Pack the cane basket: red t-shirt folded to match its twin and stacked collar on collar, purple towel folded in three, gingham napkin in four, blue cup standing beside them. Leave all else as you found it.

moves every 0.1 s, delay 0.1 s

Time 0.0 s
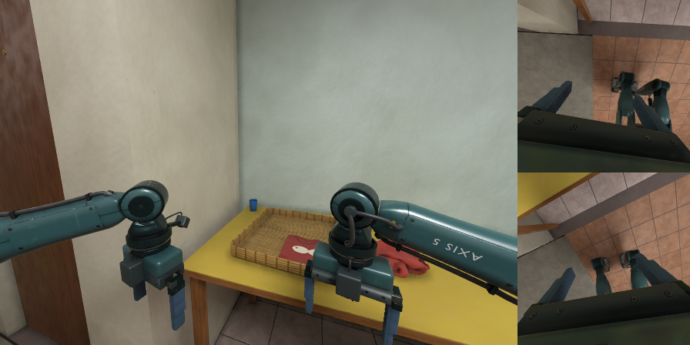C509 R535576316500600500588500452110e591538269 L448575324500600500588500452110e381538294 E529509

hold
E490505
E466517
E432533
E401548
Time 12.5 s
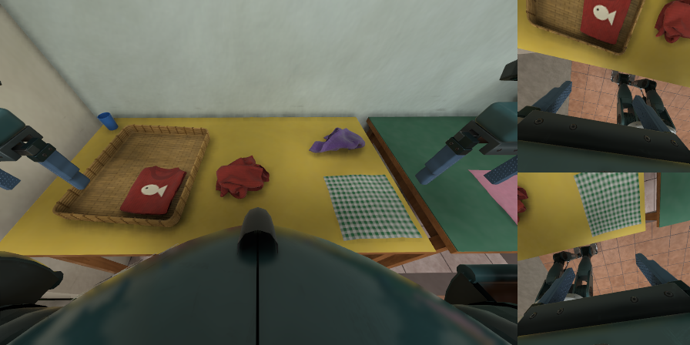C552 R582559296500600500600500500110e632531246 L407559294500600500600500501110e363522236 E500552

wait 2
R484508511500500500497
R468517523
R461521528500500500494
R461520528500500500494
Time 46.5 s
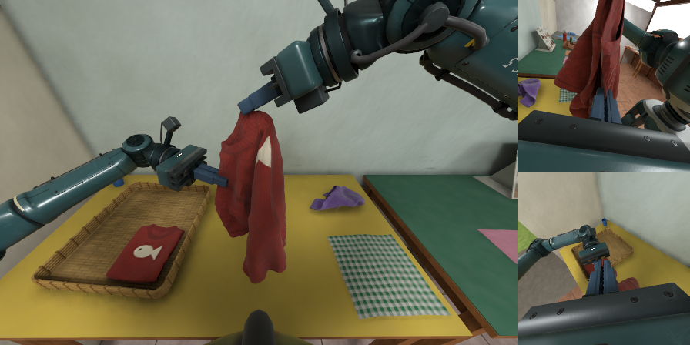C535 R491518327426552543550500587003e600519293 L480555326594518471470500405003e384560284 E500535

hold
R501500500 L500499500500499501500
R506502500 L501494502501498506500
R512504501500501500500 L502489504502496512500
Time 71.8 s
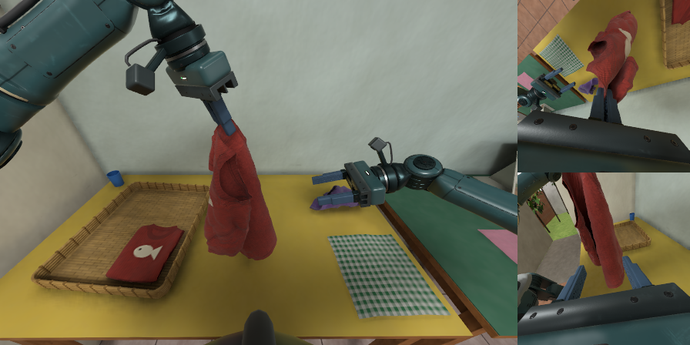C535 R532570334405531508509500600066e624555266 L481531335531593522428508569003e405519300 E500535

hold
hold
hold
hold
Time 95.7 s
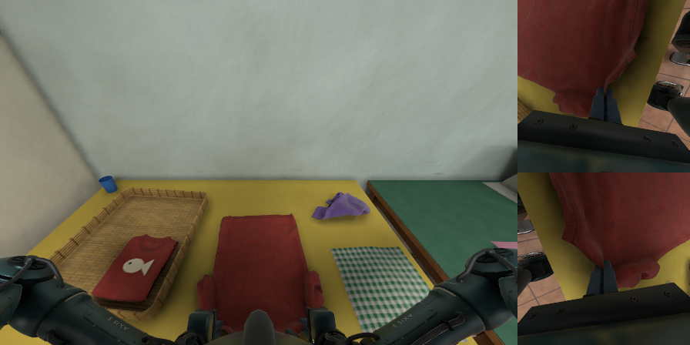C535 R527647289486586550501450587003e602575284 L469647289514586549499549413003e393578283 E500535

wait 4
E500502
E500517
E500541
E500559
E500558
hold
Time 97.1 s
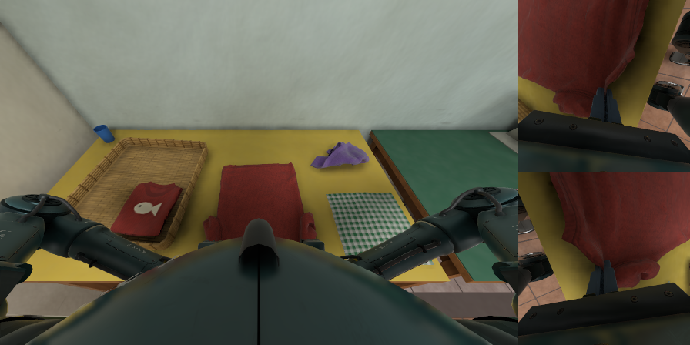C550 R527642292486586550501450587003e602570288 L469642292514586549499549413003e393573286 E500550

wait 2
R500501500500500500510 L500500500501500500510
R500501500500500500514 L500501500501500500514
R500501500
R500501500500500500511 L500501500500500500508
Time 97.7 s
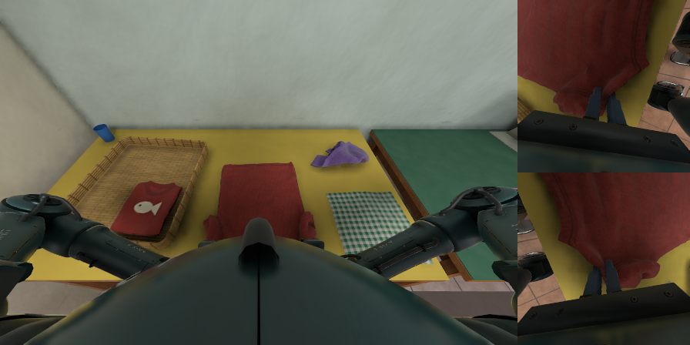C550 R527642292486586549501450587017e602570288 L469643292514586549499550413017e393574286 E500550

R500502500 L500501500
R500502497499500500503 L500500499
R502494493 L498492495
R503485487 L497482491500500500503e495494501
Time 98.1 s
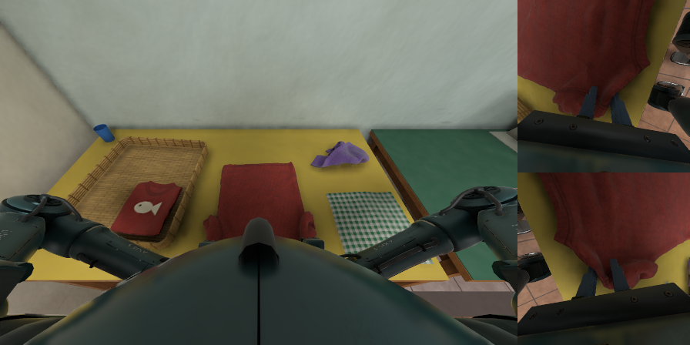C550 R527642292486585550501450586026e603570288 L469642292514586549499550413025e393574285 E500550

R503477487 L496477490e495493501
R503479490 L497483492e497496500
R502488494
hold
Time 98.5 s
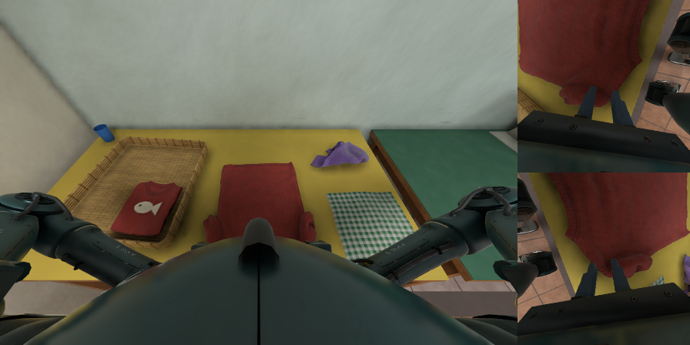C550 R528634288486586549501450587026e604569287 L468635288514586549499550413028e391572286 E500550

hold
hold
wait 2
R503494510494503499504 L497493509494497500503
R507488520488505499507 L494485518488495501506
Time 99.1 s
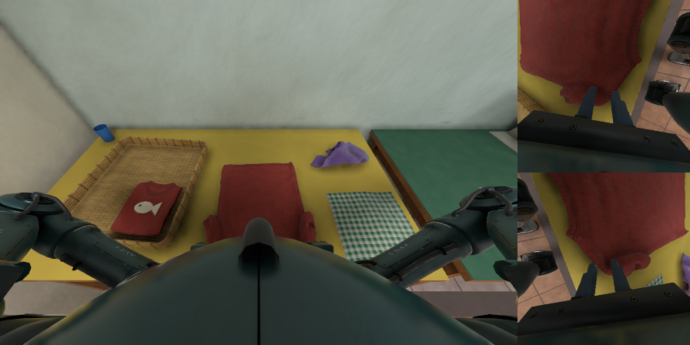C550 R529634287486586549501450587026e604568287 L468635288514586549499550413028e391572286 E500550

R508485524486506499500 L492482523485494501500
R508485523487507499500 L493482521486493501500
R506483521489511500500e504475507 L494482519489489500500
R504482518491514501505 L495483517491486500505
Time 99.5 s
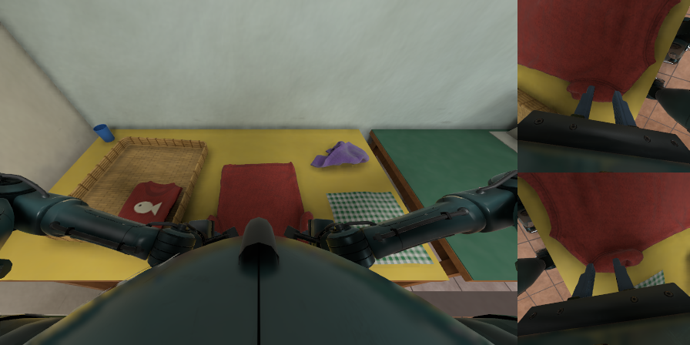C550 R532627298492594533510468594033e609554290 L465627298509594532510531405034e387559289 E500550

R503482516492515501500 L495483517492485500500
R503482516492516500503 L496482517492484500503
R503482516492516500500 L496483517492484500500
R502483516492516501503 L496483517492484500500e501486506
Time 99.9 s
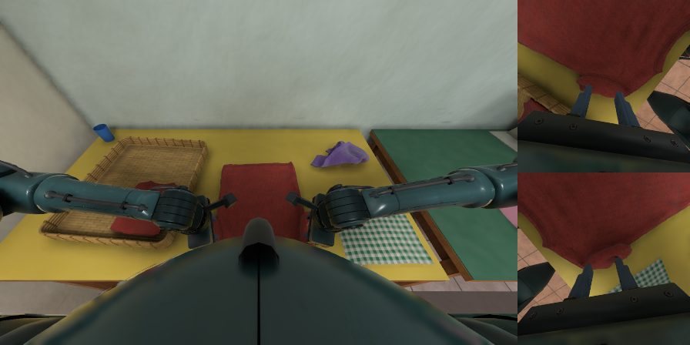C550 R533619305497598522532480593041e608548292 L463619305504598522532519407042e387554292 E500550

R503482517492516501500 L496483517493484500500
R503482517493516501500 L497482517493485500505
R502482516493516501500 L497483516492485499500
R502482516492515500505 L497483517492484499503
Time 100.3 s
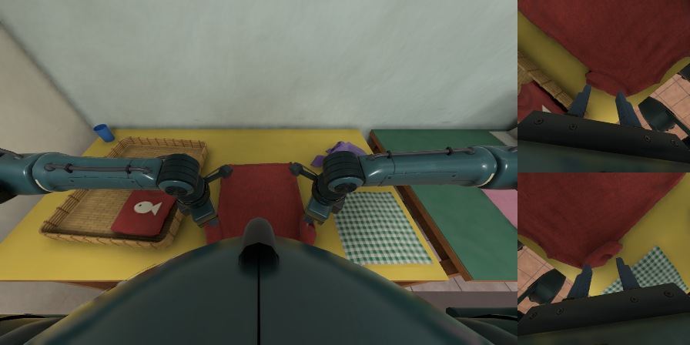C550 R534612311500599512551490586044e608545293 L462612311501599512550510414047e388550293 E500550

R502482517492515500500 L497482517492484500500
R501483515493515501500 L497483516493486500500
R501489509496509501500 L498489509496491500500
R500496503499503500500 L499496503
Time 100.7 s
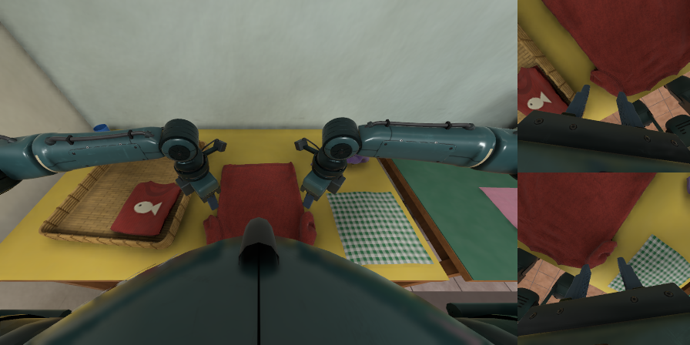C550 R535605318500600501569499573049e606542295 L460605318501600501569500427050e389546295 E500550

L500500500
hold
R501501501500499500500 L500502500500501500500
R502505502500493500500 L498505501500507500500
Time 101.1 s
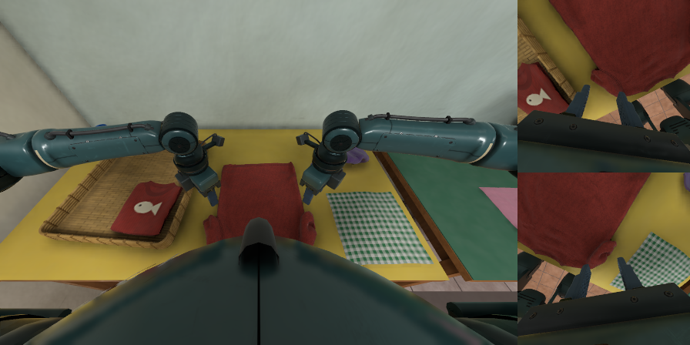C550 R535604319500600500571500571049e606542295 L460604319501600500571500429050e389546295 E500550

R504510503500487500500 L497509503500513500500
R504512504500483500500 L496512504500515500500
R504512505500483500503e501501499 L496512503500515500503
R504512505500483500500 L495512503501516500500
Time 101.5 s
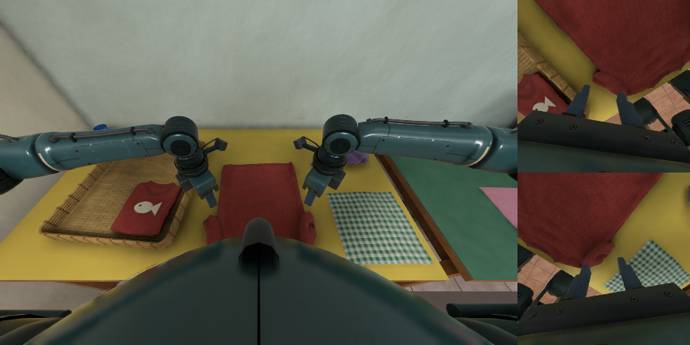C550 R536607320500600500558500581049e607543295 L459607320501600500559499420050e389547295 E500550

R504511505500483500500 L495512503501516500500
R504512504500483500500 L496512503500516500500
R504511505500484500500 L496511504500515500500
R504512505500484500500 L495512504500515500500
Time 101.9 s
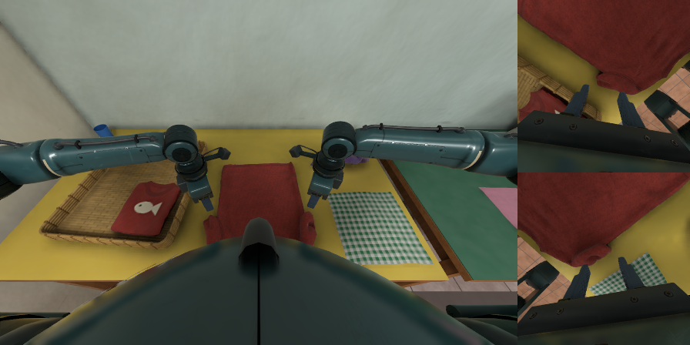C550 R538613322500600500533500594052e607545294 L457613321501600500536500407053e388549293 E500550

R504512504501483500500 L495512503500516500500
R504511504501483500500 L496512503501516500500
R504511505500483500500 L496511503501515500500
R504512505500483500500 L496511503500515500500e500500500
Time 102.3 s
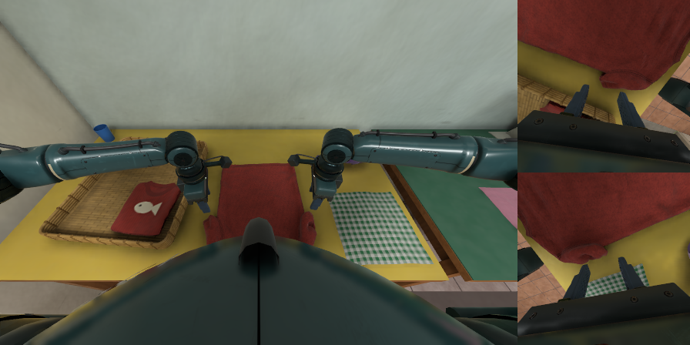C550 R540618324500600500509500600052e607546294 L455618323500600500513500401053e387551293 E500550

R504512504500483500503e499500501 L495512504500516500503e500500500
R504511504500484500500 L496511504501516500500
R503511505500484500500 L496511503501515500500
R504512504500483500500 L496512503500515500500
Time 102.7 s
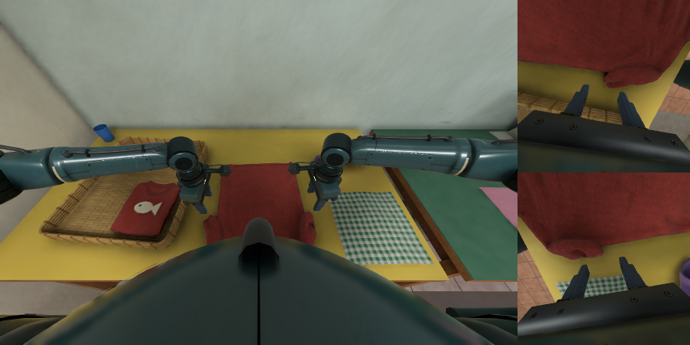C550 R541622326500600500487500599055e607546294 L453622324500600500493500400053e387551293 E500550

R504511504500484500500 L496512503500514500500
R503506503500490500500 L498507502500509500500
L499502501
R500500500
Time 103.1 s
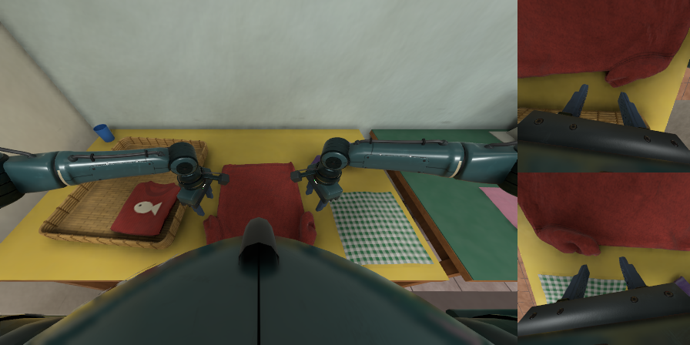C550 R543626327500600500466500594055e606548294 L452627325500600500474500404056e387552292 E500550

hold
hold
hold
R500501498500507500500 L499501499500495500500
R500503497500515500500 L499502498500491500497
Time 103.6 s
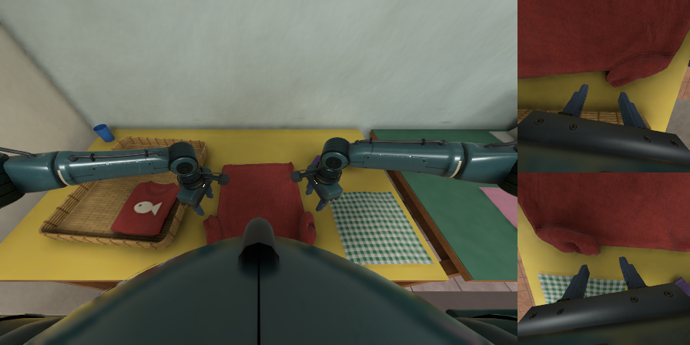C550 R543627327500600500469500595055e606548294 L451627325500600500477500403056e387552292 E500550

R500503496500518500500 L499503497500489500500
R500503496500518500497 L499503497500488500500
R501503496500517500500 L499504497500488500500
R501504496500517500500 L499504498500488500500
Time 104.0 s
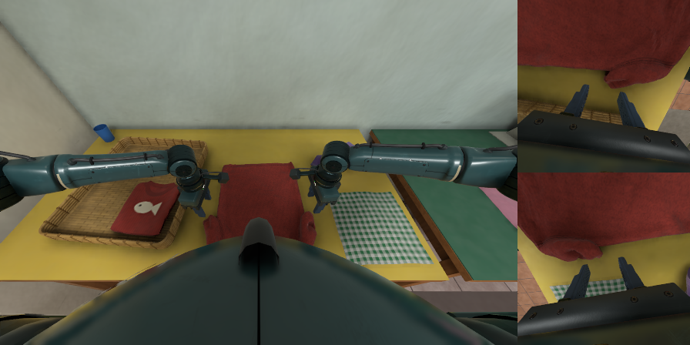C550 R543628325500600500495500600052e607550293 L451628324500600500494500400053e387553291 E500550

R501504496500518500500 L500503498500488500500
R500503496500518500500e501501499 L499503498500488500497e500499500
R500503496500517500500e501500499 L499503497499489500500
R500503496500517500500 L499503497499489500500
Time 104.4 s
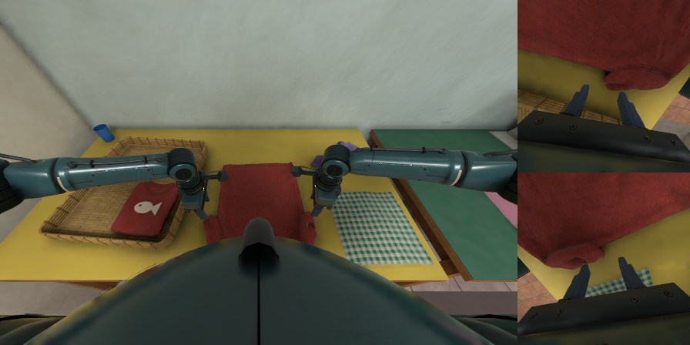C550 R543629324500600500522500598052e607551292 L451630323500600500511500401050e386554291 E500550

R500504496500517500500 L499503498500488500500
R500503497500517500497 L499503498500488500500
R501503496500518500500 L499503497500488500500
R501503496500518500500 L499503497500489500500
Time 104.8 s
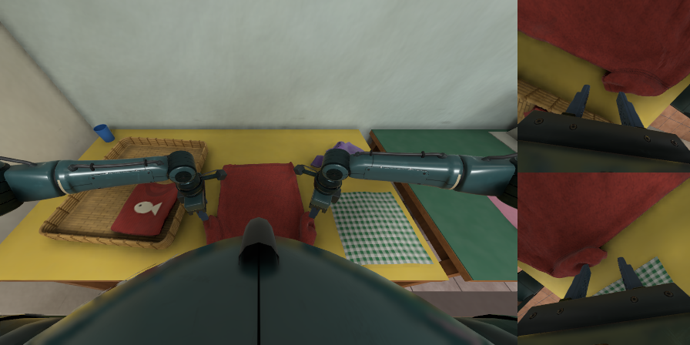C550 R543631322500600500546500589049e608552291 L450631322500600500529500404050e386555290 E500550

R500504496500517500500 L499503497500489500497
R500504496500517500500 L499503498500488500500
R500503496500517500500 L499504498500488500500
R501503496500518500500 L499503498500488500500
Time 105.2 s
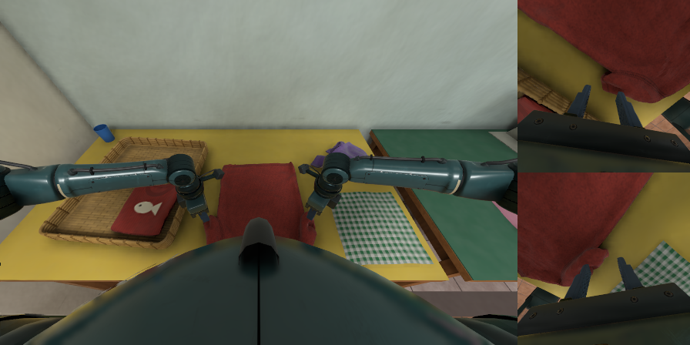C550 R544632320500600500567500574049e608554290 L450632321500600500545500411047e386556289 E500550

R501504496500518500500 L499503498499489500500
R500504496500517500497e501501499 L499503497499489500500
R500503496500517500500 L499504497500488500500
R500503497500517500500 L499503497500488500497
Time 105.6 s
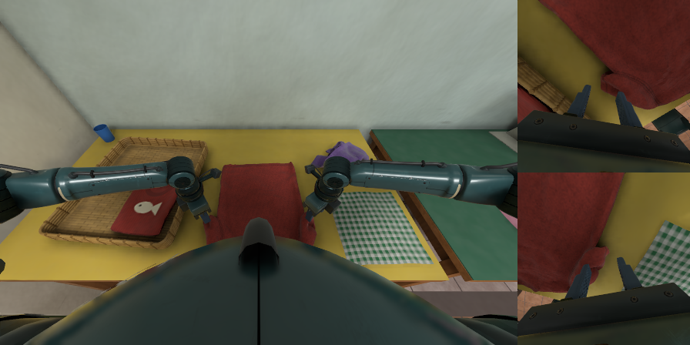C550 R544634319500600500582500557046e609555289 L449633320500600500558500418047e385557288 E500550

R501503496500518500500 L499503498500488500500
R500505496500517500500 L499504498500489500500
R500510498500510500500 L500510499
R500517500 L500517500500498500500
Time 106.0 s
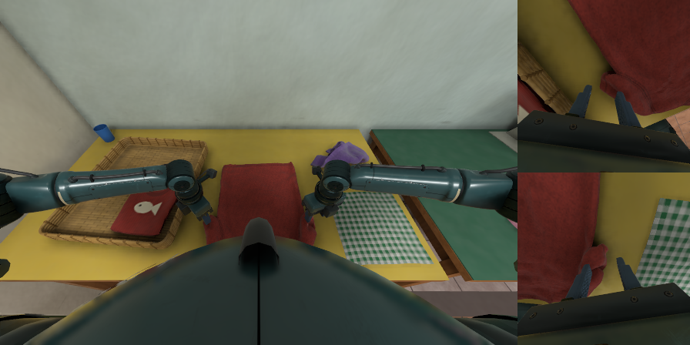C550 R544636317501600500594499534046e609558288 L449636319500600500570500429044e385559287 E500550

R500521500 L501521500
R500519500 L501519499
R500512500 L500511500
R500504500 L500504500
